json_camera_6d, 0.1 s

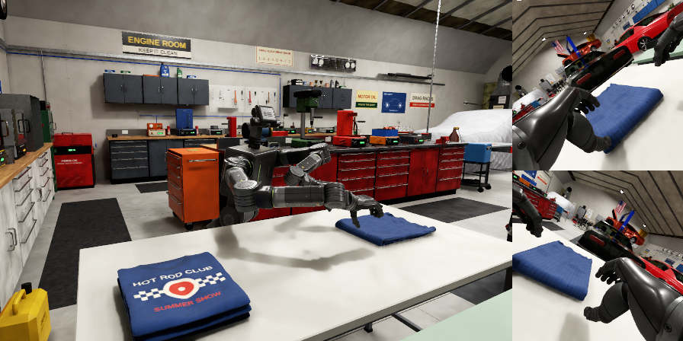R 404 179 1179, 36 80 47, 80 -53 28, 63, tips 15 8 124, 21 86 125, 4 86 125, -12 86 122, -28 88 109. L 348 146 1375, 48 87 6, -87 48 -3, 62, tips 15 -8 124, 21 -86 125, 4 -85 125, -13 -86 122, -27 -88 109. Base. Camera 1287, 1 -99 -16
{"right": {"position": [0.404, 0.179, 1.179], "rotation": [-0.476, -0.278, 0.834, 0.801, -0.528, 0.281], "gripper": 0.063, "thumb": [0.015, 0.008, 0.124], "index": [0.021, 0.086, 0.125], "middle": [0.004, 0.086, 0.125], "ring": [-0.012, 0.086, 0.122], "little": [-0.028, 0.088, 0.109]}, "left": {"position": [0.348, 0.146, 1.375], "rotation": [0.053, 0.035, -0.998, -0.875, 0.484, -0.030], "gripper": 0.062, "thumb": [0.015, -0.008, 0.124], "index": [0.021, -0.086, 0.125], "middle": [0.004, -0.085, 0.125], "ring": [-0.013, -0.086, 0.122], "little": [-0.027, -0.088, 0.109]}, "base": [0.000, 0.000, 0.000]}

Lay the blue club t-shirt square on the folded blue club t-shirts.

{"right": {"position": [0.404, 0.179, 1.178], "rotation": [-0.476, -0.279, 0.834, 0.801, -0.528, 0.280], "gripper": 0.063, "thumb": [0.015, 0.007, 0.125], "index": [0.021, 0.086, 0.125], "middle": [0.003, 0.086, 0.126], "ring": [-0.012, 0.086, 0.122], "little": [-0.028, 0.088, 0.109]}, "left": {"position": [0.348, 0.146, 1.375], "rotation": [0.053, 0.035, -0.998, -0.875, 0.484, -0.029], "gripper": 0.062, "thumb": [0.015, -0.008, 0.124], "index": [0.021, -0.086, 0.125], "middle": [0.004, -0.085, 0.125], "ring": [-0.013, -0.086, 0.121], "little": [-0.027, -0.087, 0.109]}, "base": [-0.019, -0.043, 0.074]}
